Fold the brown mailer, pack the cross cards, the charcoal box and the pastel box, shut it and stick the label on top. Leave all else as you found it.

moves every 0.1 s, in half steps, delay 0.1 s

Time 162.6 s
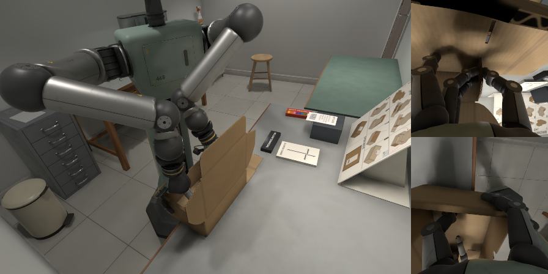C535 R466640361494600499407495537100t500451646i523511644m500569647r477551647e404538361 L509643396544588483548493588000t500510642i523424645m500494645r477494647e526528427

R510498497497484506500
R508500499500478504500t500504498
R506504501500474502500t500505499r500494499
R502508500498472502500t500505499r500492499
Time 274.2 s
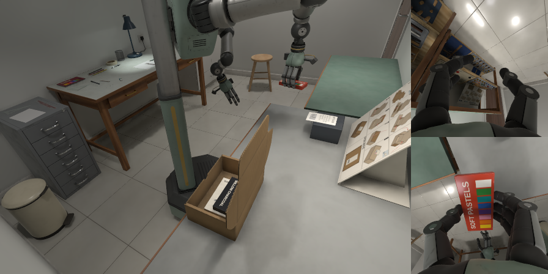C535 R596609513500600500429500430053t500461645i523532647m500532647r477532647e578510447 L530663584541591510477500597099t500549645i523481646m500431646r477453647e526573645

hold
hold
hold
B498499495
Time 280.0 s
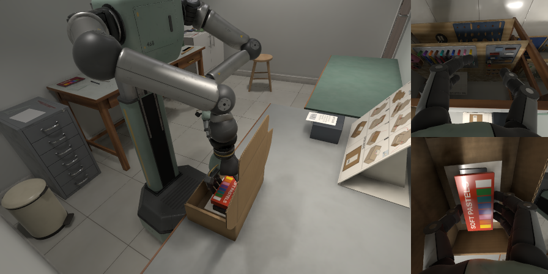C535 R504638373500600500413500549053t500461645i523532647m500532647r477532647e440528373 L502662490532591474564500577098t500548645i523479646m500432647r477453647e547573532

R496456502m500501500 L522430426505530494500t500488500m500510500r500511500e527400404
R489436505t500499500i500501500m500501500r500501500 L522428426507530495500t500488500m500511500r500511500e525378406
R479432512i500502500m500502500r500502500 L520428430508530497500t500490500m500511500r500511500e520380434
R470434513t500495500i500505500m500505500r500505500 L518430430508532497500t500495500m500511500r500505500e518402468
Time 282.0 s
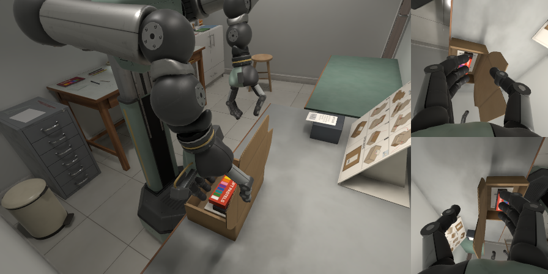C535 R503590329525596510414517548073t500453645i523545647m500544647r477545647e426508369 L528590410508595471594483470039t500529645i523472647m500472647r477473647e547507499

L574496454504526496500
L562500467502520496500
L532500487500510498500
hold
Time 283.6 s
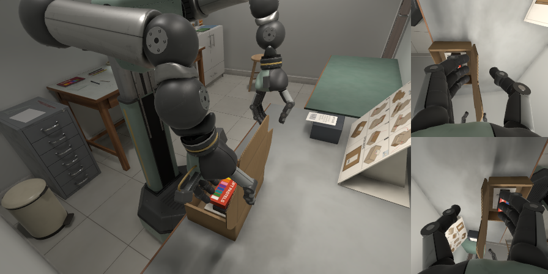C535 R503592329525596509414518548071t500454645i523543647m500543647r477544647e426509369 L543592399505596473586482451036t500528645i523473647m500474647r477474647e543507492

R497536508t500512500i500489500m500489500r500489500 L491536491t500499500i500501500m500501500r500501500
R497532508t500512500i500488500m500488500r500488500 L494532497t500494498i500503499m500504499r500504499
R497530508t500512500i500488500m500488500r500488500 L496530504t500499500i500501500m500502500r500502500
R497526508t500512500i500489500m500489500r500489500 L497528506t500497500i500502500
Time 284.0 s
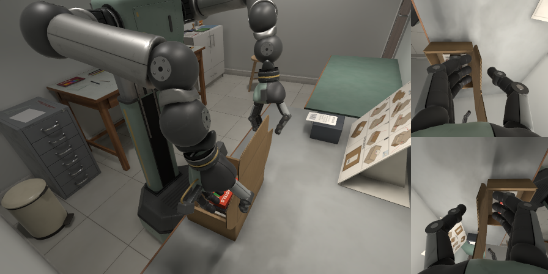C535 R503600330525596509415518549046t500466645i523530647m500530647r477531647e425513368 L542600396505596474585483451027t500523644i523477646m500478646r477478646e541512488

R495524506t500505499i500498499m500498499r500498499 L497528506t500492498i500504499m500504499r500504499
R496514504t500513496i500493498m500493498r500493498 L498518504t500501500i500499500m500500501r500500499
Rt500502500i500497500m500498500r500497500 Lt500502501i500500501m500499500r500499500
R500498504t500504499i500498500m500498500r500498500 Li500499501
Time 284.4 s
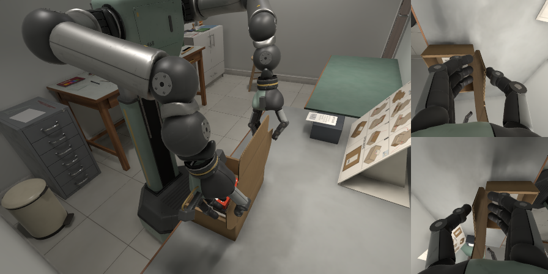C535 R503605330526596509415518549027t500477644i523522646m500522646r477522646e425516367 L542605397505596474585482451023t500520644i523479646m500480647r477481646e542515488

Rt500511497i500495499m500494499r500494499
Rt500500501i500499500m500499500r500499500
Rt500506498i500496499m500496499r500496499
Rt500494502i500502501m500503501r500503501
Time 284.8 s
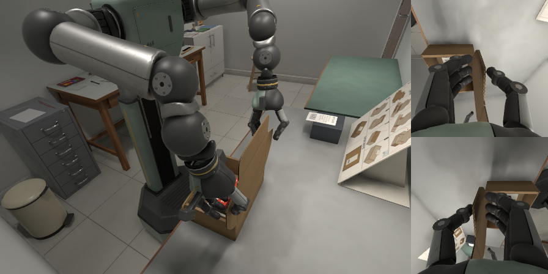C535 R503605330526596509415518549019t500482643i523519646m500519646r477519646e425516367 L542605397505596473585482451027t500523645i523478647m500478646r477479646e542515488

R499496506 L500496504
hold
hold
hold
Rt500503500i500497500m500497500r500497500 Lt500496500i500504500m500503500r500503500
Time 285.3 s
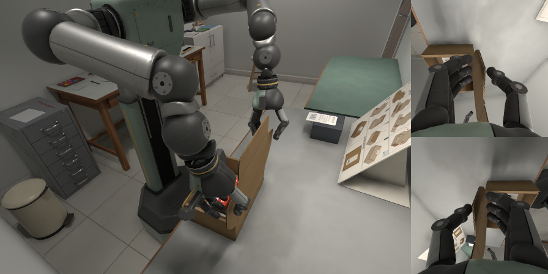C535 R503604330526596509415518549025t500478645i523520646m500521646r477521646e425516367 L542604397505596474585482451027t500523645i523478647m500478646r477479646e542515488

Rt500504500i500496500m500495500r500495500 Lt500495500i500505500m500505500r500504500
Ri500495500 Lt500495500i500505500r500505500
Rt500504500i500496500m500495500r500495500 Lt500495500i500505500m500505500r500505500
Rt500504500i500496500m500495500r500495500 Lt500495500i500505500m500505500r500505500
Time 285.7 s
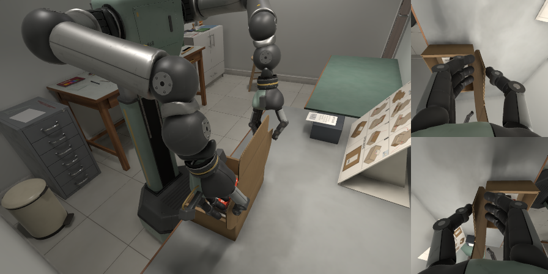C535 R503604330526596509415518549017t500481644i523516646m500516646r477516646e425516367 L542604397505596474585482451017t500518645i523484647m500483646r477484646e542515488

Rt500504500i500495500m500495500r500495500 Lt500495500i500506500m500505500r500505500
Rt500504500m500495500r500495500 Lt500495500i500506500m500505500r500505500
Rt500504500i500495500m500495500r500495500 Lt500495500i500506500m500505500r500505500
Rt500504500i500495500m500495500r500495500 Lt500495500i500506500m500505500r500505500
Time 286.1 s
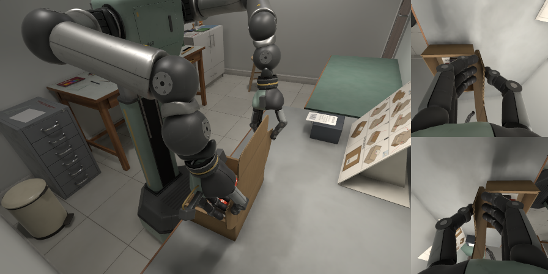C535 R503604330526596509415518549008t500485644i523512646m500511647r477511647e425516367 L542604397505596474585482451007t500513645i523489647m500488647r477489647e542515488

Rt500504500i500495500m500495500r500495500 Lt500495500i500506500m500505500r500505500
Rt500504500i500495500m500495500r500495500 Lt500500499i500501499m500505500r500505500
Rt500502500i500496500 Lt500495498i500504498m500502499r500502499
Rt500508497i500496498m500496498r500496498 Lt500485493i500509496m500505497r500505497
Rt500518490i500492495m500491495r500492495 Lt500476487i500513494m500509495r500509495
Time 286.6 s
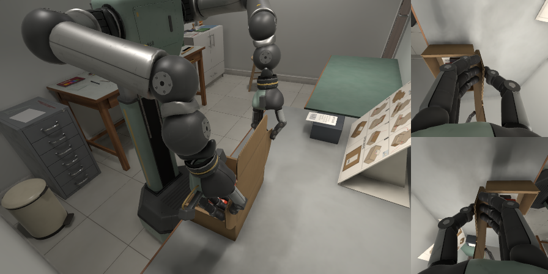C535 R503604330526596509415518549000t500488645i523506647m500506647r477506647e425516367 L542604397505596474585482451000t500511645i523493647m500493646r477494646e542515488

Rt500525485i500488493m500488493r500488493 Lt500474485i500514493m500511494r500511494
Rt500523486 Li500515493m500512494
R498498504502508500500t500523487i500488495m500487494r500487494 L500498504500492502500r500512495
R495498506506524503500 L498500504499476506500t500476486m500511495e495502493
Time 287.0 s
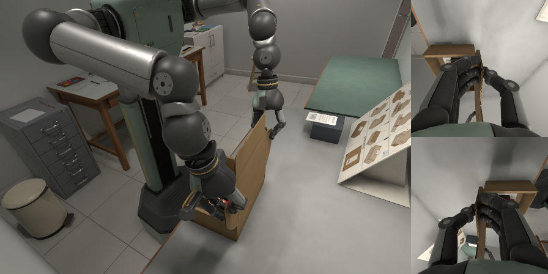C535 R503605330525596509415518550000t500490644i523506646m500506646r477506646e425516367 L542604397504596474586483451000t500509644i523494646m500494646r477494646e542515488

R495498506507534505500 L495500506499466508500
R493498507507536505500 L493500505499464508500
R493498507506538503500 L493500505499462508500
R493500509506538503500 L493500507501462506500i500512494r500514493
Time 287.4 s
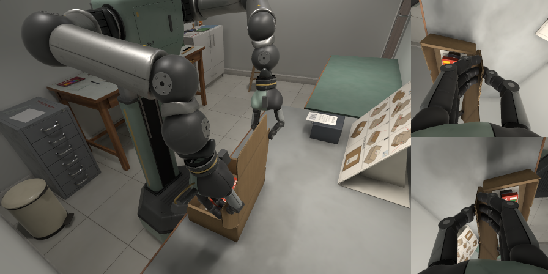C535 R502605331525597508429512569000t500490644i523505646m500506646r477506646e424517367 L541605397505596474596488473000t500509644i523495646m500494646r477493646e542516488

R491500509506538505500 L489500507501462506500
R491500511506538505500i500491496r500484493 L489500507501462506500
R491500511506538505500 L489500507501462506500
R490498513506538505500 L489500507504462504500
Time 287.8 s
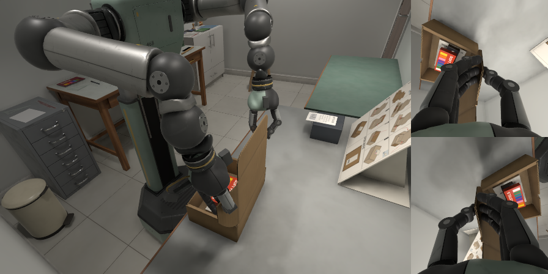C535 R501605333524597506451507587000t500490644i523504645m500506646r477508647e421518366 L538605397507597476600493501000t500509644i523495646m500494646r477492647e541518487

R490498513504538504500 L487500507504462504500
R490500513504540504500 L485500504502460504500i500510495r500517492e484494484
R490500515504540502500 L487500505502460504500e482492482
R490498515504540502500t500522488i500492496r500482492 L487500505502462504500e480486482
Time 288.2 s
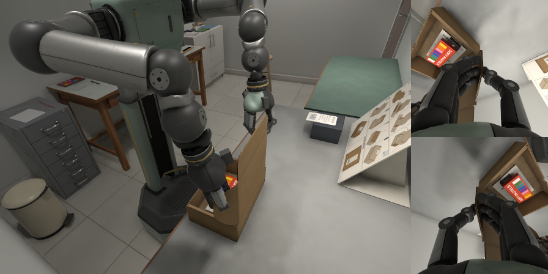C535 R499605335522597502477503597000t500491644i523504646m500506646r477508647e418519365 L535605397510597479596497529000t500508644i523496646m500493646r477491646e539519484

R492500513504538502500 L487500505502462504500e480488482
R492500513504540502500 L487500505502460504500e478496479
R494500515502540502500 L488500503502460504500e476492479
R494500515502540502500 L488500501500460502500e476494479
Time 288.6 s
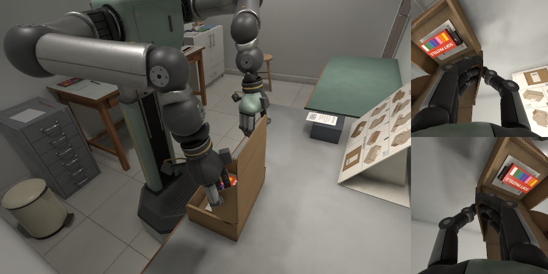C535 R498605338522598499505500600000t500491644i523504646m500506646r477508647e415521365 L532605397512598482584500554000t500508644i523496646m500493646r477491646e535516481

R494500515502540502500 L488500501500460502500e474498477
R494500515502540500500 L488500501500460502500e472496477
R494500515502540500500 L486502500500462500500e472502477
R494502517502540498500t500521488r500481490 L486502498498460498500t500478487i500509496m500513494r500519491e470500477
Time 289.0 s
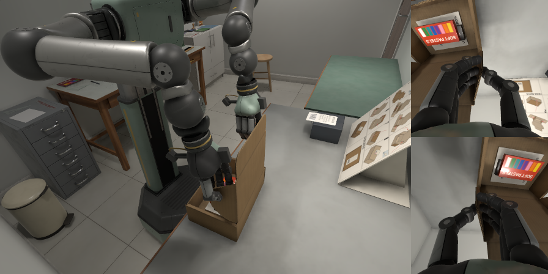C535 R498605342522597494532499595000t500491644i523504646m500506646r477508647e413522365 L530605395515598485566502575000t500508644i523496646m500493646r477490647e531514477

R494502519500540496500 L484504498496460498500e468496476
R494502521499540494500 L484504498496460496500
R496504522499538492500 L482504498493462495500
R494506521501536488500 L480506498489464493500
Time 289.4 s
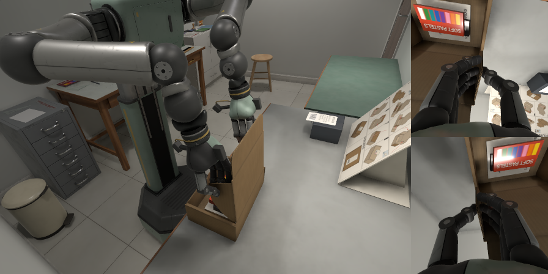C535 R498605345523596488557497582000t500491644i523504646m500506646r477508646e410524364 L526605394522597486542503591000t500508644i523496646m500493646r477491646e525514473

R488510521500526480500 L479512506483474488500
R475518521495512471500 L472520515478490481500
R468524518492498467500e397524506 L469524521474502477500
R468528516492492465500e394524514 L473528523474508477500
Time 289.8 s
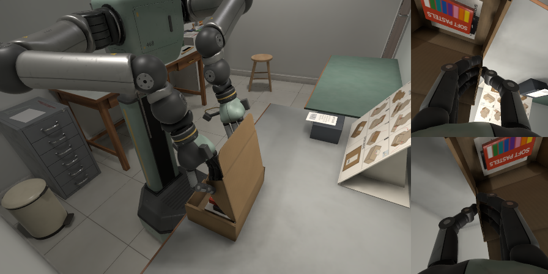C535 R495608349538591482567487573000t500491643i523504646m500506646r477507646e398528364 L521608394535591477530513594000t500508644i523495646m500493646r477491646e525515473

R470530515494488465500e397526521 L475532523474510477500
R470532513494488465500e407522526 L477534522474512477500e504530500
R473534511492486465500 L480534520474514477500
R475536509490486467500 L482536520474514477500
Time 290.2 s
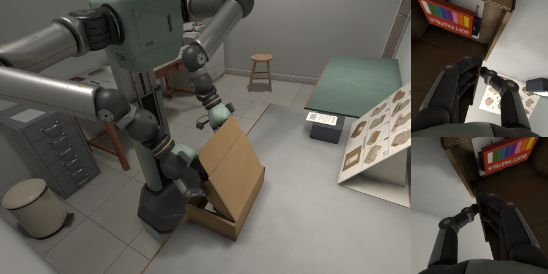C535 R489614352561577482555475579000t500491643i523505646m500506646r477507646e376532368 L516613398547577457541524588000t500508644i523495647m500493646r477491646e527519474

R477536507490484467500 L484538518477514475500e485544486
R479538506487484468500t500520489i500490495m500486493r500483492 L486538519479516473500e491564495
R481538504486484468500 L488540517481518474500e501578506
R483538504485484470500 L490540515481518474500t500479488i500511495e501576510
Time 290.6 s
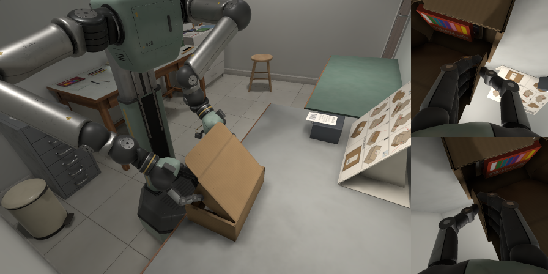C535 R485620354580558484539471587000t500492643i523505646m500506646r477507646e365536372 L513620400555557439556529577000t500507644i523495647m500493646r477491646e525528472

R486538502483482470500 L492540513481516472500e497570508
R488538503481482470500 L494540513483516472500e490550503
R490530503485486476500 L497532512488514479500i500513494m500514493e486524498
L499516508495508489500e490504497
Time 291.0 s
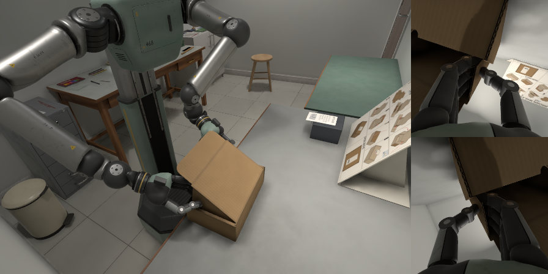C535 R483628354592537489522475594000t500492643i523505646m500506646r477508646e367542373 L511627402556537426571524566000t500507643i523494647m500493646r477491646e524543473

Le494496497
hold
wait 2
Rt500510495i500494497m500492496r500491496 Lt500489495i500506497m500508497r500510496
Rt500499500i500499500m500499500r500499500 Lt500499500i500501500m500501500r500501500
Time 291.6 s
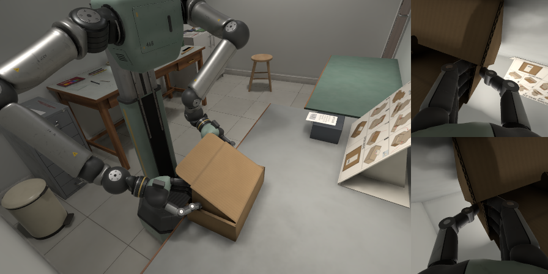C535 R483628354593534489520477595000t500492643i523505646m500506647r477508646e368545373 L511628402556534425573523565000t500507643i523494647m500493646r477491646e523544473

Ri500501500m500501500r500501500 Lt500501500i500499500m500499500r500499500
hold
Rt500500499i500502500m500501500r500500499 Lt500501499i500499499m500499499r500500499
Rm500501500r500501500 L500498502500500500500r500500499
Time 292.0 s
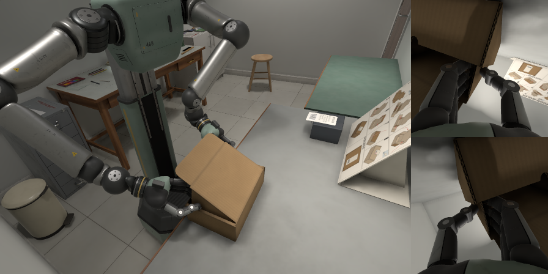C535 R482629354593535489520476595001t500489643i523506647m500508647r477510647e368545373 L511628402556535425573523565001t500509644i523493648m500491647r477489647e524544473

Rt500496500i500505500m500505500r500505500 Lt500505500i500495500m500495500r500496500
Rt500490501i500511500m500510500r500509500 Lt500511501i500489500m500492500r500491500
Rt500488502r500507500 Lt500513501r500492500
Rt500488501 Lt500508501r500496500
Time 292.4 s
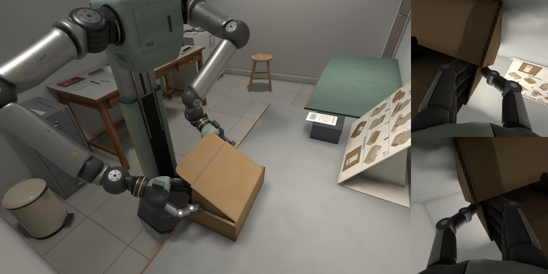C535 R483629354593535489520476595009t500486643i523511646m500512647r477514647e368545373 L511628402556535425573523565009t500513644i523488647m500487647r477485646e524544473

Rt500496501r500501500 Lt500502500r500500501
Rt500501500 Lt500499500r500501500
R491492507t500504500 L489492509r500501500
R476482517 L472482517
